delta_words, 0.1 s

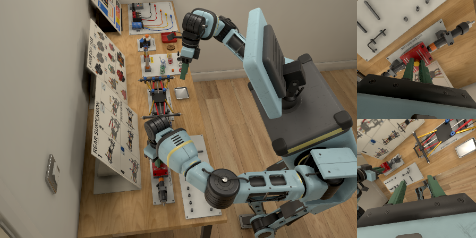R 26 842 1049, -17 96 -23, 17 26 95, 56. L -70 1044 746, 0 100 0, -64 0 -77, 14. Base. Camera 1147, 0 73 68, 100 0 0

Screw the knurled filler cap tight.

R right 0 L up 2 open 10 B500500500
